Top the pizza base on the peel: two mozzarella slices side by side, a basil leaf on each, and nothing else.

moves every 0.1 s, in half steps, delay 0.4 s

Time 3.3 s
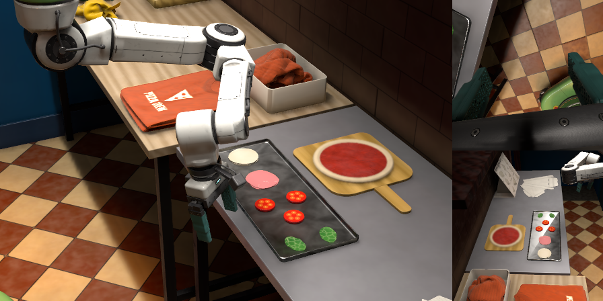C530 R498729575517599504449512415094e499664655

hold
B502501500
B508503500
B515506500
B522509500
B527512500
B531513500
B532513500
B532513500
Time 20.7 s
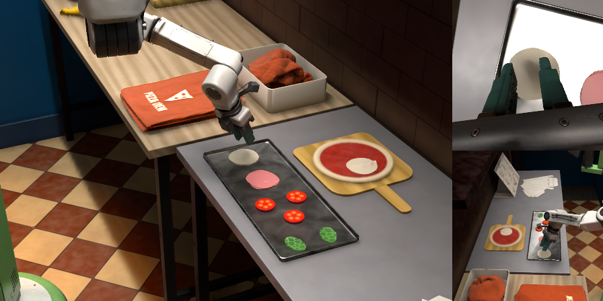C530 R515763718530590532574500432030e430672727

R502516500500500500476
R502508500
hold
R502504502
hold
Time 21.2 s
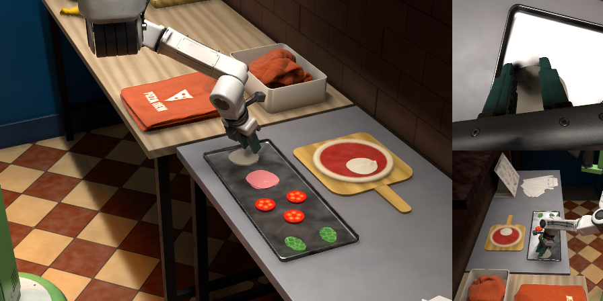C530 R518771722530590532574500432030e433677726

hold
hold
hold
hold
hold
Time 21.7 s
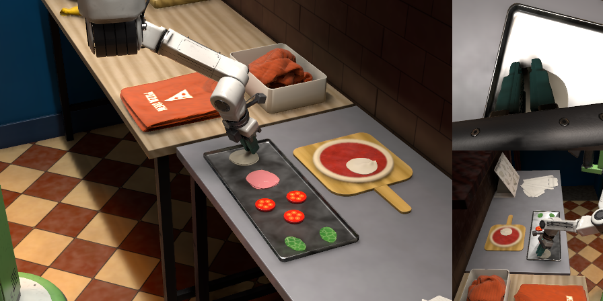C530 R519772722530590532574500432004e433677726

hold
R500496500500500500496
R502488498
R506472499502502498500
R512456498502504498509
R525442496503506496500
R542438492503508496497
R560448489505512495500e535482507
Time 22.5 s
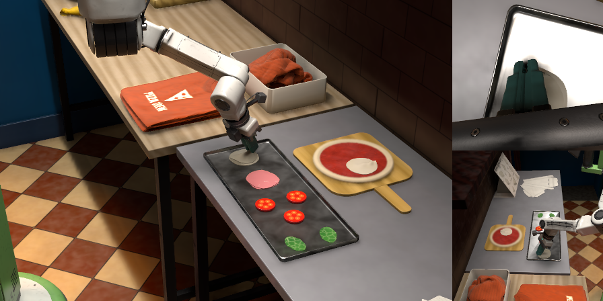C530 R519770722530590532574500432003e433675726

R581460486505516491497
R593478484508520487500
R600494483510522485500
R602502481510524485500
R600502481510524485500
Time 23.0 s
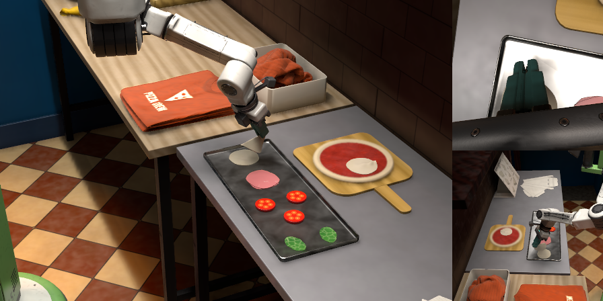C530 R530756720536587533568500426003e441669729

R594500482510522487509
R583500484508518489500
R569500488505514491509
R552502490503508494500e534512487
R535500493503506496500e524510489
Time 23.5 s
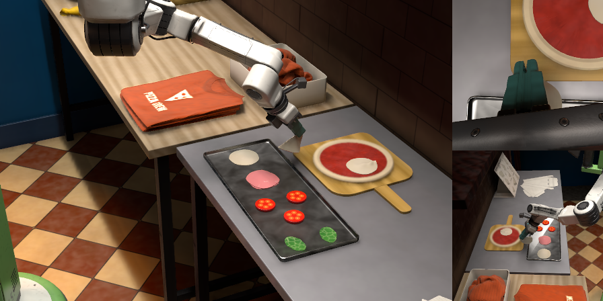C530 R557755715553579531551499414003e459672726

R521500497
R510498500
hold
hold
R498500500
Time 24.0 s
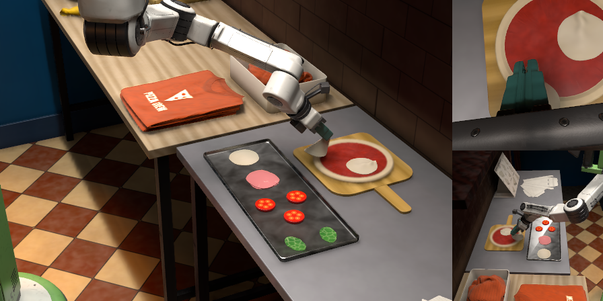C530 R572755712561574529543500409003e468674723

hold
R504504501
R510508503
R517516511
R524524516
R530526517
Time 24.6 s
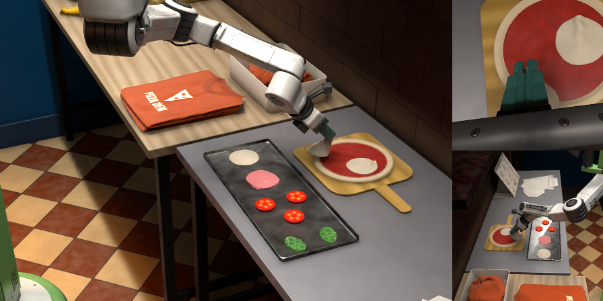C530 R573755712561574528542500409003e468674723

R530524517500500502500
R530520515497500504500
R530518515497500506500
R532516515497500508500
R532516515497500508500
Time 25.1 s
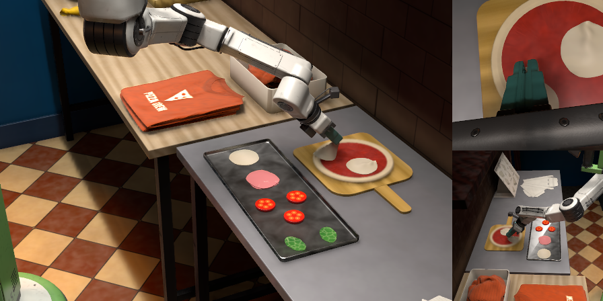C530 R580761716560575528542500409003e475676720

R530516515497500508500
R528516514497500506500
R523512511497500504500
R515508506500500502526
R508504503
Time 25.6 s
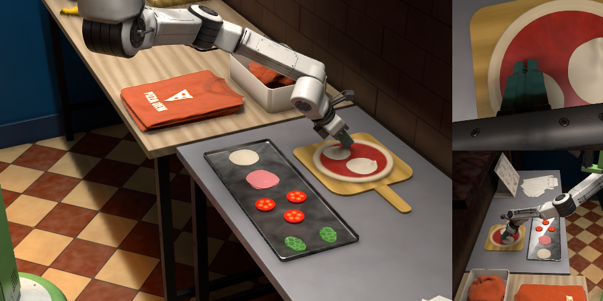C530 R588766720555579526543500409003e486676714

hold
hold
hold
hold
hold
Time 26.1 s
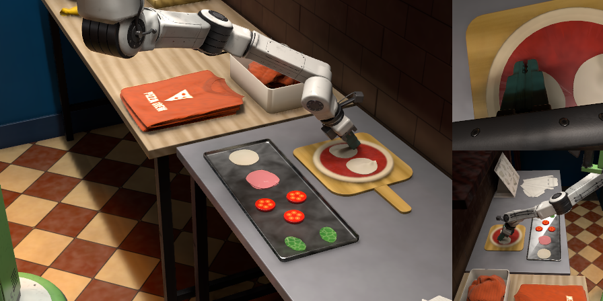C530 R592769722553581525543500410012e491677711

hold
R498492498500502500497
R499482496500502500492
R496468489500502502495
R491456478498504502490
R486448461498506502500
